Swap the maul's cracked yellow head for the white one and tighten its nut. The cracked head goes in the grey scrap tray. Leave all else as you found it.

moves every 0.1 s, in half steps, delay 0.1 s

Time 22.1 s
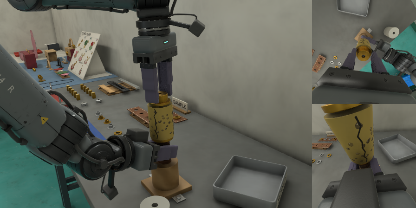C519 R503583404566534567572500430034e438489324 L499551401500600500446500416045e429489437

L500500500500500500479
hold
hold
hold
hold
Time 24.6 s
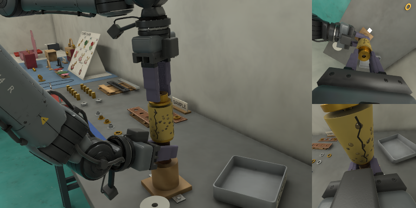C519 R503583404566534567572500430034e438489324 L499550401501600500545500589035e418491441

L501500497500398500500
L500500500498398501500
L500500500498398501500e517498486
L499500498498398501500
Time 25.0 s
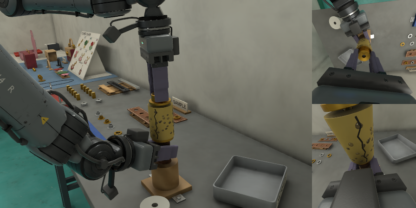C519 R503583404566534567572500430034e438489324 L499550401500600500469500595035e420491441

L501500497500398500500
L502500499500398500500
L502500499499398498500
L500500500499398498500
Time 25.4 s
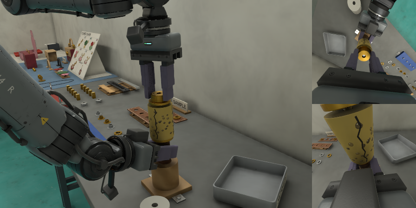C519 R503583404566534567572500430034e438489324 L499550401500600500411500546035e425490438

L500500500500398500500e513496486
L502500499500420500500
L500500500500462500500e499500498
hold
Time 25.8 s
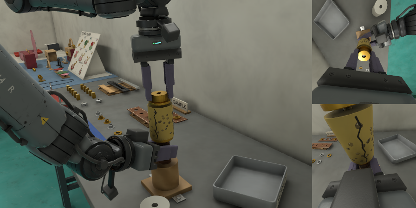C519 R503583404566534567572500430034e438489324 L499550401500600500401500484035e428489435

hold
L500500500500500500500
L500500500500500500510
hold
hold
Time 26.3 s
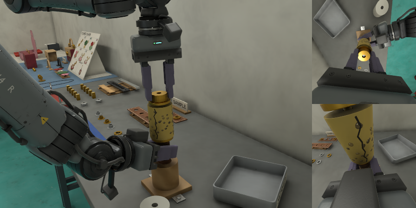C519 R503583404566534567572500430034e438489324 L499550401500600500402500482035e427489436

hold
L500500500500524500500
L500500500500564500500
L500500500500592500500
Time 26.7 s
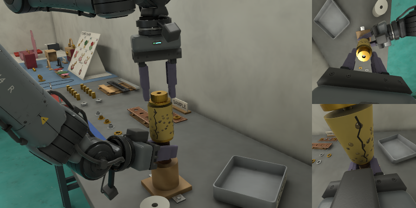C519 R503583404566534567572500430034e438489324 L499550401500600500401500490045e427490436

L500500500498602501500
L498500501498602501500
L500500500499600498500
L500500500499602498500
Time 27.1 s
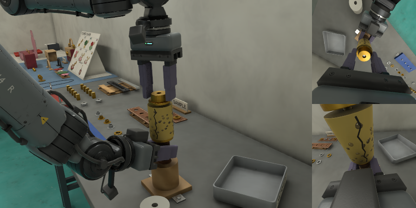C519 R503583404566534567572500430034e438489324 L499550401499600500420500559045e423491439

L501500502500602500500
L500500500500602500500
L500500500500600500500
L500500500500600500500
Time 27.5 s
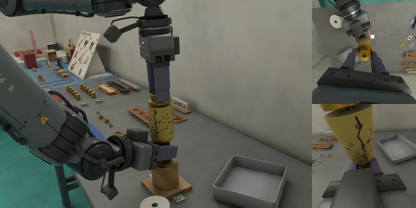C519 R503583404566534567572500430034e438489324 L499550401500600500485500599045e419491441

L500500500500600500500
L500500500500602500500
L500500500500602500500
L500500500500602500500
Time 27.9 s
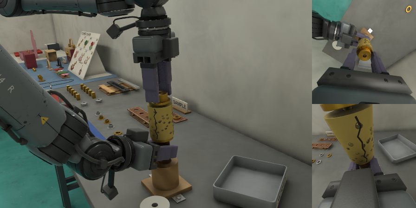C519 R503583404566534567572500430034e438489324 L499550401500600500558500581045e418491441

L500500500500602500500
L500500500500600500500
L500500500500600500500
L500500500500602500500
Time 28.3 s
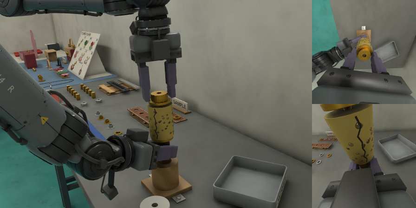C519 R503583404566534567572500430034e438489324 L499550401500600500599500517045e418491440

L500500500500602500500
L500500500501602502500
L500500500501600502500
L502500499498600501500
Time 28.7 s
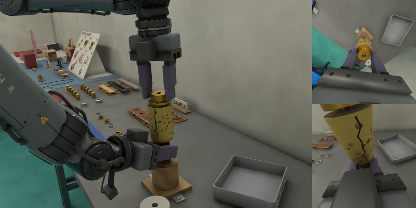C519 R503583404566534567572500430034e438489324 L499550401500600500582500443045e421491439

L500500500498602501500
L500500500500602500500
L500500500500602500500e518498494
L501500502500602500500
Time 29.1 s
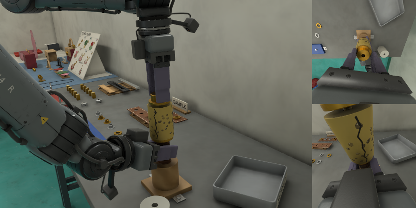C519 R503583404566534567572500430034e438489324 L499550401500600500518500402045e426490437

L498500501500600500500e510498497
L500498500500578500500
L497500499500538500500
hold
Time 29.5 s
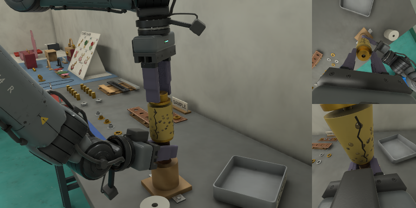C519 R502583404566534567572500430034e438489324 L499550401500600500450500413045e428490437

hold
hold
L500500500501498502479
hold
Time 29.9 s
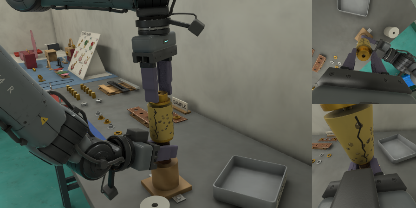C519 R503583404566534567572500430034e438489324 L499550401500600500446500416045e428489437

L500500500500500500500
hold
hold
hold
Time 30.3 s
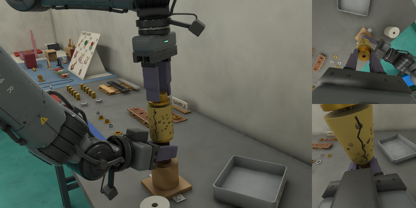C519 R502583404566534567572500430034e438489324 L499550401500600500447500415036e429489436

L499500498500476500500
L500500500500436500500
L500500500500408500500
L500500500500398500500
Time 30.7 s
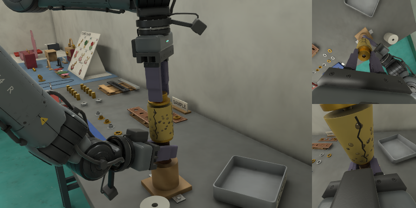C519 R502583404566534567572500430034e438489324 L499550401500600500475500403035e427490437

L499500498500396500500
L500500500500398500500
L500500500500398500500
L500500500500396500500
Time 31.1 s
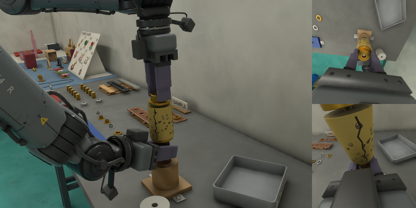C519 R502583404566534567572500430034e438489324 L499550401500600500551500414035e422491438

L499500498500396500500
L499500498500398500500
L501500497500400500500
L502500499500398500500
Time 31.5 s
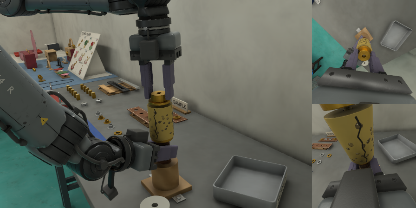C519 R502583404566534567572500430034e438489324 L499550401500600500597500475035e419491440

L500500500500398500500
L500500500500398500500
L500500500500398500500
L502500499500398500500
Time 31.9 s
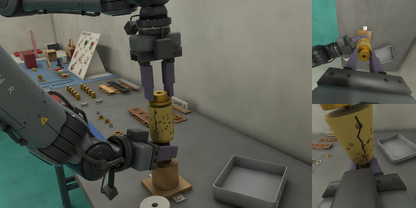C519 R503583404566534567572500430034e438489324 L499550401500600500587500550035e418492441

L502500499500398500500
L502500499500400500500
L500500500499400498500
L500500500499398498500
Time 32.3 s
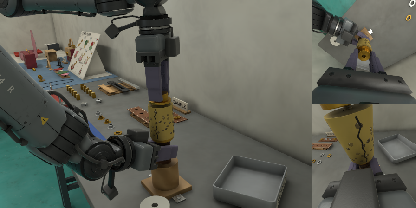C519 R503583404566534567572500430034e438489324 L499550401500600501527499596035e419491441

L502500499499398498500
L502500499500398500500e521496488
L502500499500398500500
L502500499499398498500
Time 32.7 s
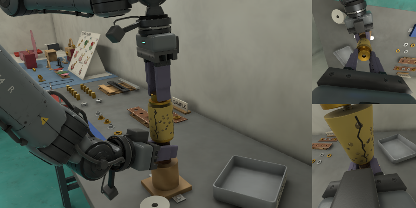C519 R503583404566534567572500430034e438489324 L499550401500600500451499587035e422491440

L502500499499398498500
L502500499499398498500
L502500499500398500500
L503500501499398498500e511498487
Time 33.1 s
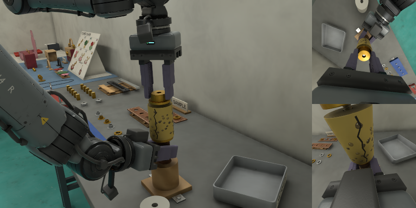C519 R503583404566534567572500430034e438489324 L499550401500600501404500528035e426490437

L502500499499422498500
L502500499499464498500e496500498
hold
hold
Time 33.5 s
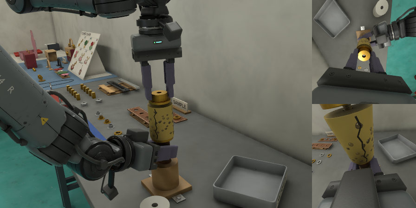C519 R503583404566534567572500430034e438490324 L499550401500600500402500482035e428490436

L502500499500500500500
hold
hold
L500500500499500498510
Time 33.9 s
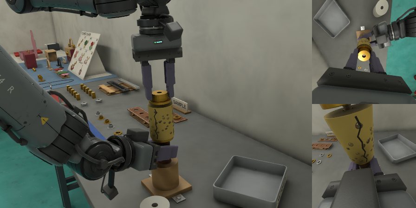C519 R503583404566534567572500430034e438489324 L500550401499600500402499482035e428490436

hold
hold
hold
hold
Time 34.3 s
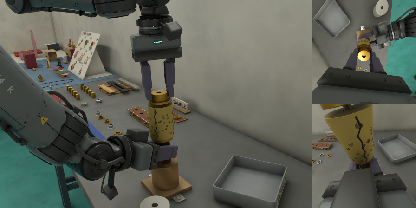C519 R503583404566534567572500430034e438489324 L500550401500600500402500482044e427490436

hold
L500500500500524500500
L500500500500564500500
L499500503500592500500
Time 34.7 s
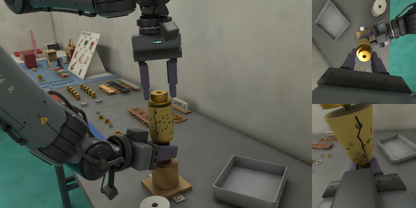C519 R503583404566534567572500430034e438489324 L500550401500600500400500496045e427490436

L498500501500602500500
L500500500500602500500
L502500499500602500500
L500500500500602500500
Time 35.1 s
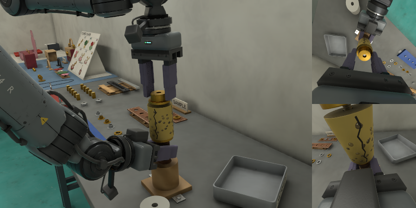C519 R503583404566534567572500430034e438489324 L500550401500600500426500567045e423491439

L498502501500600500500
L500500500498600501500
L500500500498602501500
L500500500500602500500
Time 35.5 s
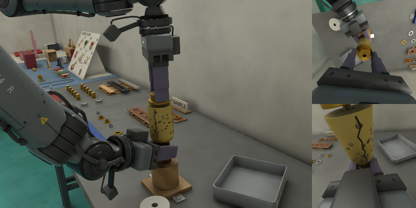C519 R503583404566534567572500430034e438489324 L500550401500600500494500600045e420491441

L500500500500600500500
L500500500500602500500
L500500500500602500500
L500500500500600500500
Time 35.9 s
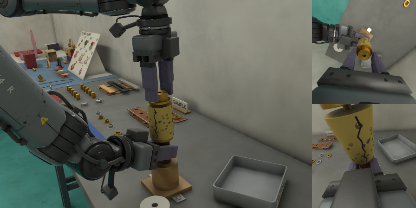C519 R502583404566534567572500430034e438489324 L500550401500600500566500575045e418492441

L500500500498600501500
L500500500498602501500
L500500500500602500500
L500500500500602500500
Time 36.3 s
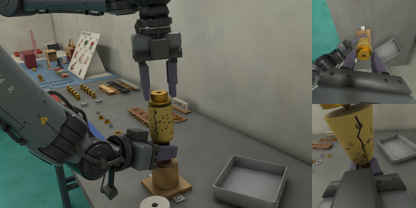C519 R503583404566534567572500430034e438489324 L500550401500600500600500507045e419491440

L500500500500602500500
L500500500500600500500
L500500500500600500500
L500500500500602500500
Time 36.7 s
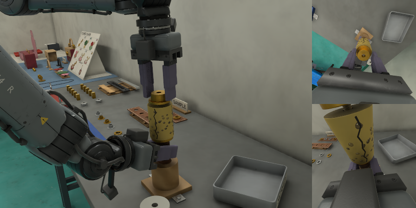C519 R502583404566534567572500430034e438489324 L500550401500600500576500435045e421491439

L500500500500602500500
L500500500500600500500
L500498500500600500500
L500500500501602502500e518496492
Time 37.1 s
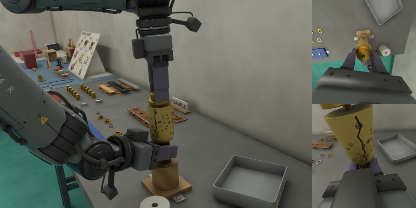C519 R503583404566534567572500430034e438489324 L500550401501600500509500400045e425490437

L500500500501602502500e509498495
L500500500498578501500
L500500500498536501500
L501500502500508500500
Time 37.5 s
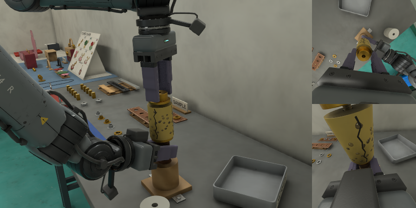C519 R503583404566534567572500430034e438489324 L500550401500600500447500415045e428490436

hold
L500500500
L500500500500500500479
L500500500
hold
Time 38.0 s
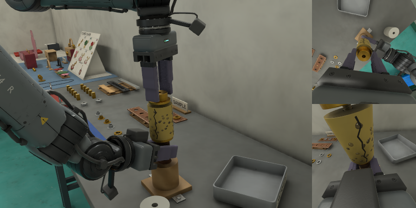C519 R502583404566534567572500430034e438489324 L500550401500600500446500416045e428489436

hold
hold
hold
L500500500500476500500
L500500500500434500500
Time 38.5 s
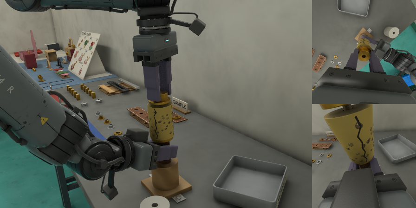C519 R502583404566534567572500430034e438489324 L500550401500600500446500416035e428489436

L500500500500406500500
L500500500500400500500
L499500498500398500500
L499500498500398500500
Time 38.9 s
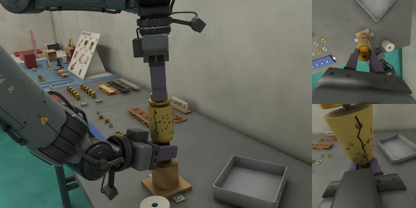C519 R503583404566534567572500430034e438489324 L500550401500600500505500400035e424490437

L499500498500400500500
L499500498500398500500
L499500498500398500500
L500500500498398501500
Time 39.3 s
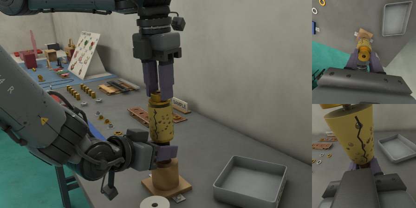C519 R503583404566534567572500430034e438489324 L500550401500600501574500433035e420491439

L500500500498398501500
L499500498500398500500
L501500497500400500500
L501500497500400500500
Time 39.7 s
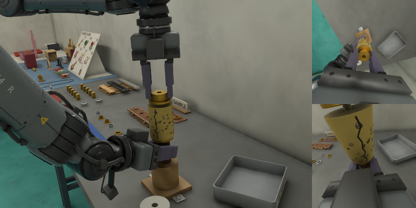C519 R503583404566534567572500430034e438489324 L499550402500600500600500504035e418491440

L502500499499398498500
L502500499499398498500
L502500499499398498500
L502500499500398500500
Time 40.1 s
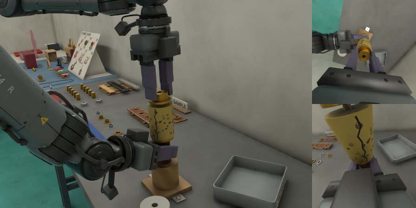C519 R503583404566534567572500430034e438489324 L499550401500600500568500573035e418492441

L502500499500398500500
L502500499500398500500
L500500500499400498500
L500500500499400498500e518498492
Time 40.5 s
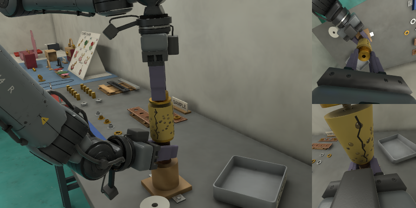C519 R503583404566534567572500430034e438489324 L499550401500600500497500600035e420491441

L503500501500398500500
L503500501500398500500
L501500502500398500500
L500500500502398499500
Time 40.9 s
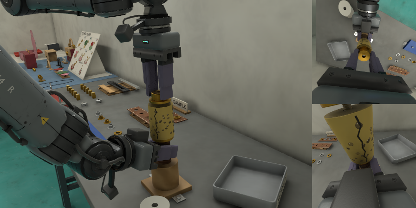C519 R503583405566534567572500430034e438490324 L499550401499600500428500569035e424491439

L502500499502400499500
L501500502500400500500e507496492
L501500502500422500500
L498500501501462497500
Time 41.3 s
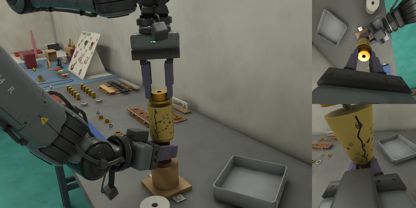C519 R503583405566534567572500430034e438490324 L500550401499600500400499499035e428490437

L500500500
L501500502500500500500
hold
hold
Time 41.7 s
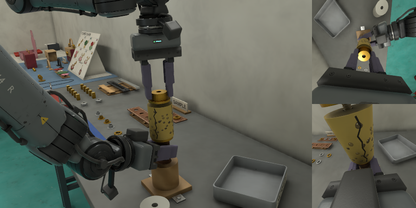C519 R503583405566534567572499430034e438489324 L499550401500600500402500482035e428489436

L501500502502500499511
hold
hold
hold
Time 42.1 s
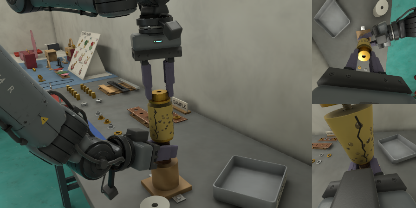C519 R503583405566534567572500430034e438489324 L499550401500600500402500482035e428489436

hold
hold
L499500498500524500500
L499500498500566500500
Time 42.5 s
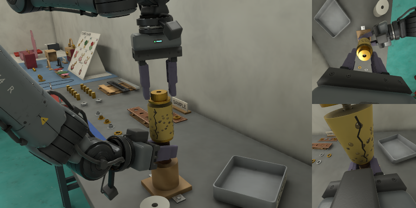C519 R503583404566534567572500430034e438489324 L500550402500600500402500482046e428489436

L498500501500592500500
L501500502500600500500
L500500500498602501500
L499500498498602501500
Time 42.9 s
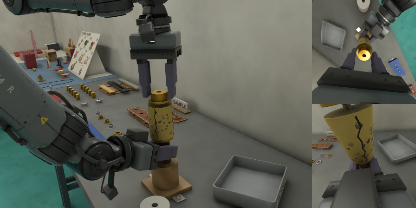C519 R503583404566534567572500430034e438489324 L500550402500600501409500542046e425490439

L500500500499602498500
L500500500499602498500
L500500500500600500500
L501500502500600500500
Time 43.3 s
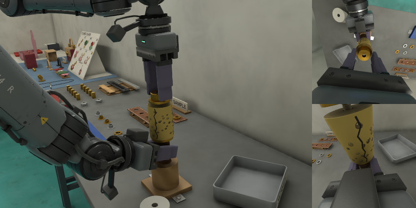C519 R502583404566534567572500430034e438489324 L499550401500600500466500594046e420491441

L500500500500602500500
L498500501500602500500
L500500500500602500500
L500500500500602500500
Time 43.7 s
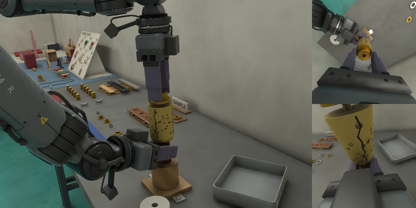C519 R502583404566534567572500430034e438489324 L499549401500600500541500591046e418492441

L500500500500602500500
L500500500500600500500
L500500500500600500500
L500500500500602500500
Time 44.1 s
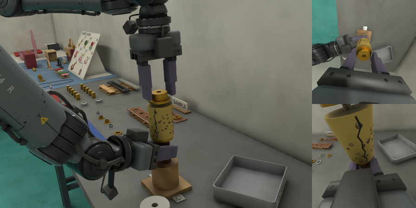C519 R502583404566534567572500430034e438489324 L500550402500600500593500536046e418492441

L500500500501602502500
L500500500501600502500
L500500500500600500500
L500500500500602500500
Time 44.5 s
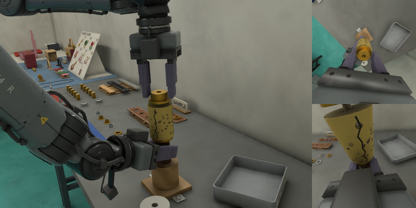C519 R503583404566534567572500430034e438489324 L499550401500600500592500460046e420491439

L502500499500602500500
L502500499498602501500
L498500501498602501500
L500500500500600500500
